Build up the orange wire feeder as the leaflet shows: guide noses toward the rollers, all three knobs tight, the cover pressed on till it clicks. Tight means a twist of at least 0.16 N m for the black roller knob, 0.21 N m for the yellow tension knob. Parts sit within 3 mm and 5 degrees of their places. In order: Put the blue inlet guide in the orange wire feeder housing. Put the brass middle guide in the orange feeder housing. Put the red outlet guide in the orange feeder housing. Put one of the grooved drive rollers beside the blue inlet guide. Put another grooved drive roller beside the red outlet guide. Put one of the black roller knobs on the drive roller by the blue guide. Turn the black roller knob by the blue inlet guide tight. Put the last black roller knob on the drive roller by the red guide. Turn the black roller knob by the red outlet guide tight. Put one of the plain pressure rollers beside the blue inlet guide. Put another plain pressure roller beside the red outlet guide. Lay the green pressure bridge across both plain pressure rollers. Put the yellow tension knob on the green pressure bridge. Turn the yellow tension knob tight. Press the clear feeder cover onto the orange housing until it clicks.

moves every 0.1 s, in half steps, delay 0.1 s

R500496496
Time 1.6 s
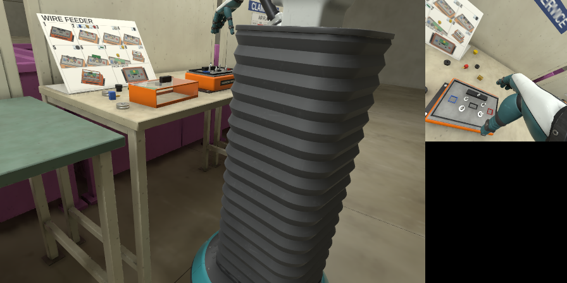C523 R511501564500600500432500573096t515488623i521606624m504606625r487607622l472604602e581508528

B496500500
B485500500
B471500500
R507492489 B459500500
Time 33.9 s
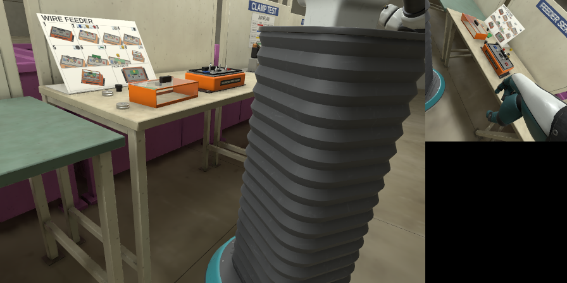C523 R611519560493600500402493517030t515516625i515578626m506544574r490540566l479539560e673490491

R500592544500532518500
R505598537501532514500
R510602527499530510500
R510604519499528508500
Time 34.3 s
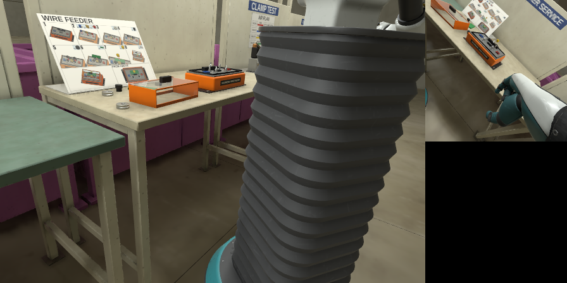C523 R612540568483599501409484538030t515516625i515579626m506544574r490540566l479539560e667500485

R513606509500528504500
R516608501500528502500
R517606493498526500500
R517606485498524498500
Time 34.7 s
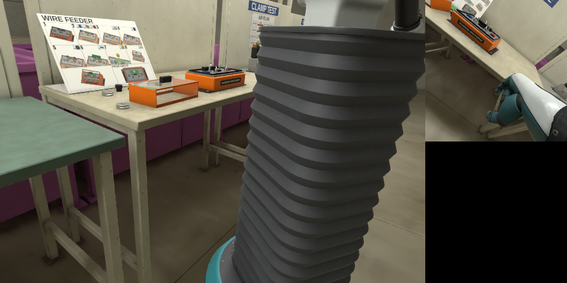C523 R615560568482598502417483553030t515516625i515579626m506544574r490540566l479539560e660508479

R518604477498522496500
R519602469498520496500
R515598463497518494500
R514596457497516492500
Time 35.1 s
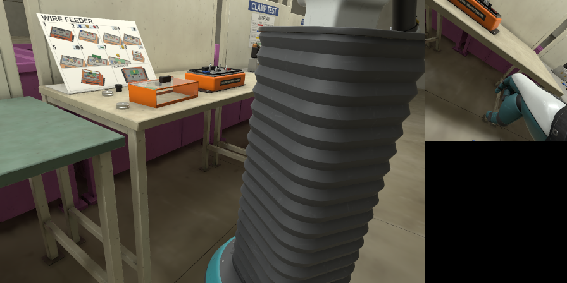C523 R619582563485599502425487565030t515516625i515579626m506544574r490540566l479539560e654513472

R512594451497516492500
R513590447497514492500
R511588441495512492500
R509584437495512490500
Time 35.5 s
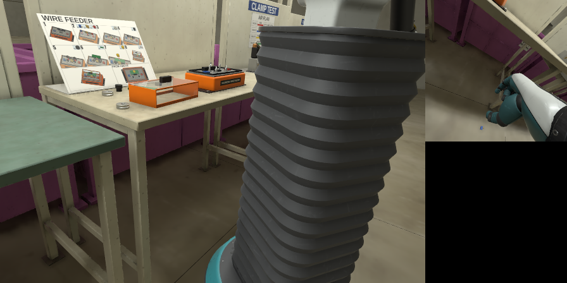C523 R622602552490600500431493572030t515516625i515579626m506544574r490540566l479539560e648517465

R510580431495510490500
R508578426495510490500
R507574424495508488500
R503572418495506488500
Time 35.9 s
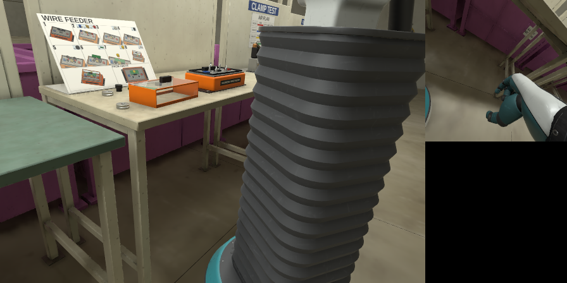C523 R624621534499600496437502578030t515516625i515579626m506544574r490540566l479539560e643520459

R501566416495504490500
R501562416495504490500
R498548428495504490500
R497532446
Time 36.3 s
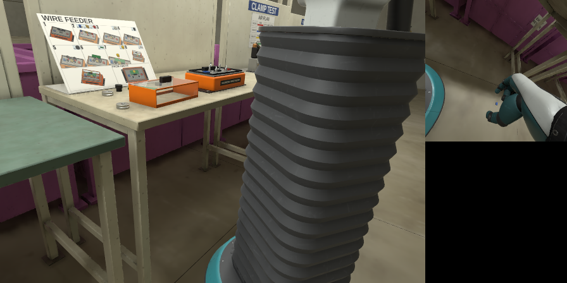C523 R625632519505600493439508579030t515516625i515579626m506544574r490540566l479539560e637522452

R498514474498500496500
R499504492
hold
hold
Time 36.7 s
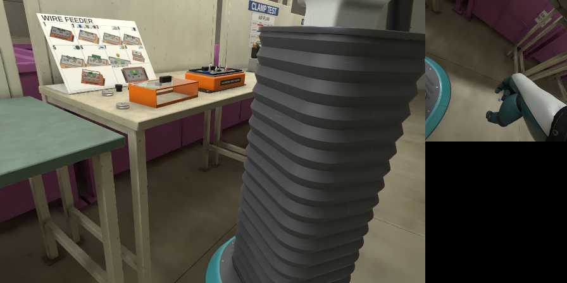C523 R625634516506599492439510579030t515516625i515579626m506544574r490540566l479539560e636522451

hold
hold
hold
R498496502
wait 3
B501498501
B503493504
R500498502 B505485509
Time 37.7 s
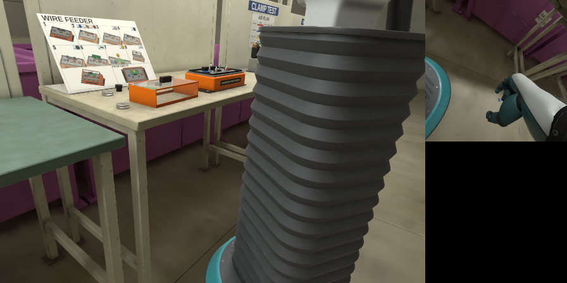C523 R625634517506600492439510579030t515516625i515579626m506544574r490540566l479539560e637522452

B508476515
B512468520
B515461524
B517455528
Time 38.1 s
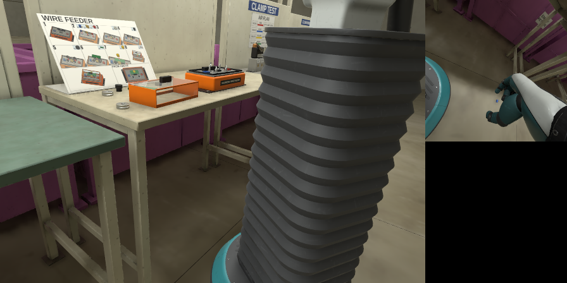C523 R630634527507600493435510576030t515516625i515579626m506544574r490540566l479539560e646522465

B520449532
B521446535
B523442537
B524439538
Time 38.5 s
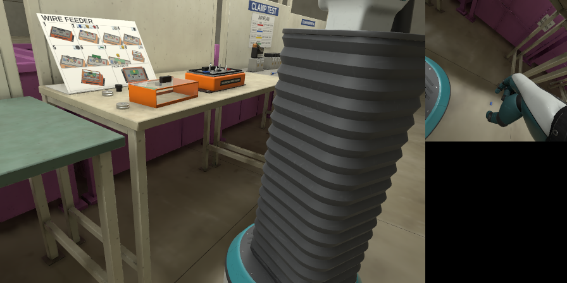C523 R639634548507600493428510569030t515516625i515579626m506544574r490540566l479539560e661522489

B525437539
B525436541
B525437540
B524439538
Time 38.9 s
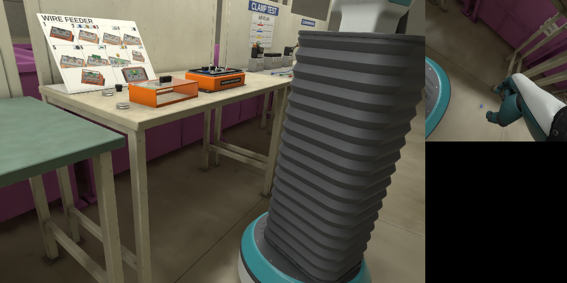C523 R646634575508600494421510560030t515516625i515579626m506544574r490540566l479539560e676522519

B523442537
B521447534
B519451531
B517457527
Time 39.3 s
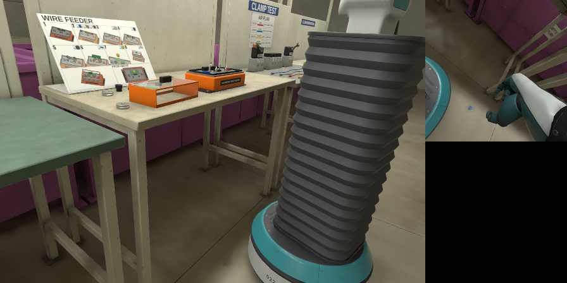C523 R650634602509599495414510550030t515516625i515579626m506544574r490540566l479539560e685522546

B514463523
B511469519
B508477514
B505486509
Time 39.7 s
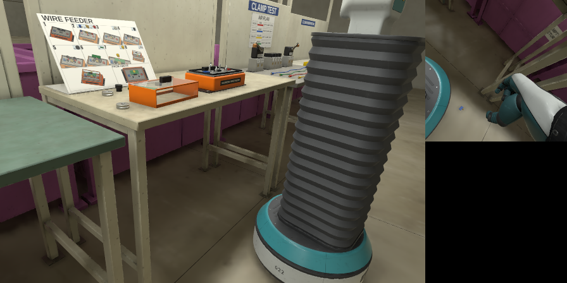C523 R651634616509599496411510545030t515516625i515579626m506544574r490540566l479539560e690522562

B502494504
hold
hold
hold
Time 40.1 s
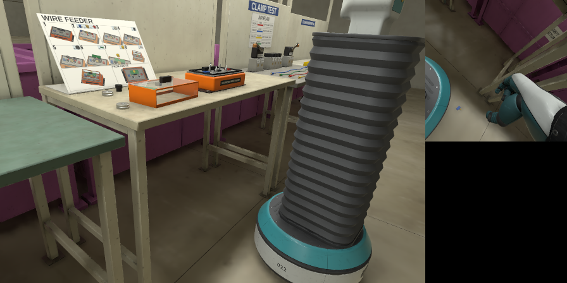C523 R651634617509599496411510544030t515516625i515579626m506544574r490540566l479539560e690522564

hold
R500498502
R498502500
R498508498e500510500
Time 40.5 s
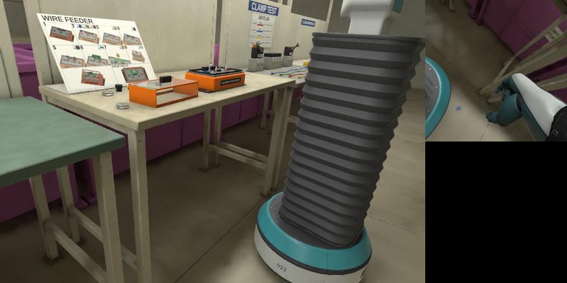C523 R651634618509600496411510544030t515516625i515579626m506544574r490540566l479539560e690522564

R498516498e502520500
R498524498e504530500
R498530500e504534500
R500538500e502540502
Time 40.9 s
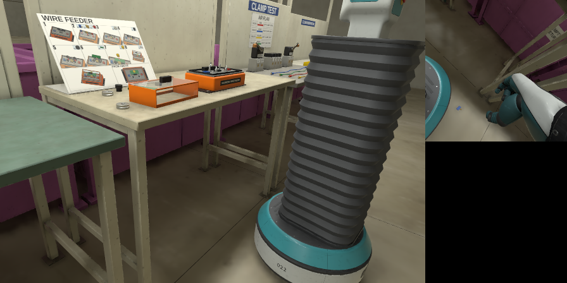C523 R651638617509599496411510544030t515516625i515579626m506544574r490540566l479539560e690527564

R500544500e498544504
R500550500e493546509
R498548500e495544508
R500542498e500544502
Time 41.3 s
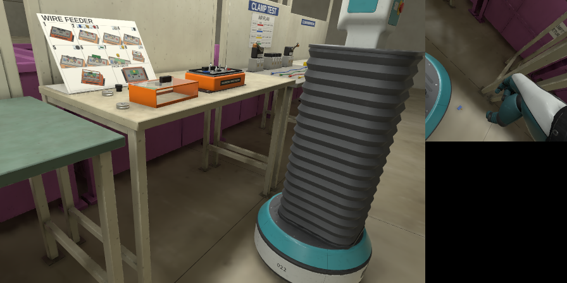C523 R651650617509599496411510544030t515516625i515579626m506544574r490540566l479539560e688537565

R500538498e504542498
R500538498e504542500
R500540500e502544502
R498540500e500544502
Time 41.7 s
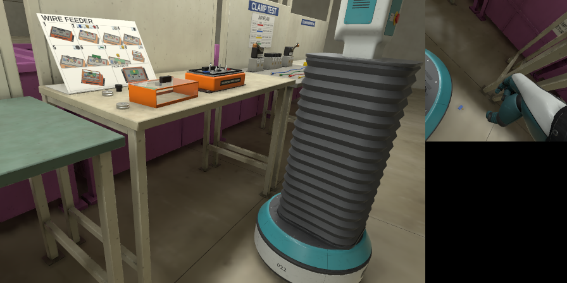C523 R652658617509599496411510544030t515516625i515579626m506544574r490540566l479539560e689546565

R498540500e502544500
R498540498e502544500
R500538498498500498500e502542500
R500538498e502542502
